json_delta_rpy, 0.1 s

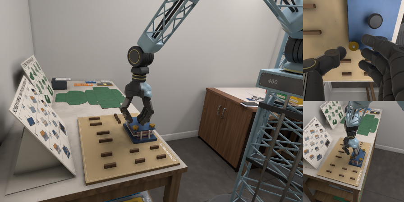R 607 -398 122, 0 0 -100, -96 28 0, 30, tips 0 -27 175, 30 23 177, 0 26 178, -30 23 177. Camera 1022 241 472, -58 -75 -32, -81 58 9

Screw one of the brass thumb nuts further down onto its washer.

{"arm": {"position": {"x": -1.1, "y": -1.2, "z": 0.3}, "rotation": {"roll": -0.1, "pitch": 0.0, "yaw": 10.5}, "index": {"index_x": 0.0, "index_y": 1.2, "index_z": 0.5}, "ring": {"ring_x": 0.0, "ring_y": 1.2, "ring_z": 0.9}}}
